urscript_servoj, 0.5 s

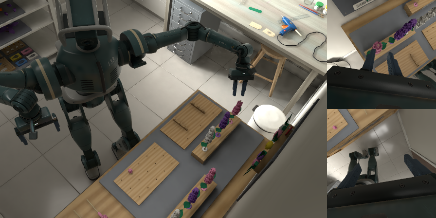R joints -2 121 31 117 -49 97 -141, 313 -314 385, 0 0 -100, 0 -100 0, 110. L joints 80 89 -66 77 -72 78 -40, 453 572 270, 48 -25 -84, -46 -89 0, 31. Torso joints 377. Base. Camera 980 -279 1369, -46 35 -82, 51 85 8
servoj([-0.0367, 2.1184, 0.5406, 2.0385, -0.8585, 1.7002, -2.4602]) # right
rq_move(0) # right
servoj([1.4034, 1.5557, -1.1591, 1.3363, -1.2653, 1.3699, -0.7030]) # left
rq_move(184) # left
set_torso([0.377])
set_base([0.000, 0.000, 0.0000])

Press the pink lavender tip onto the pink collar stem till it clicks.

servoj([-0.0416, 2.1150, 0.5446, 2.0399, -0.8620, 1.7006, -2.4576]) # right
servoj([1.4887, 1.7432, -1.3012, 1.8064, -1.2817, 1.2329, -0.4397]) # left
set_torso([0.378])
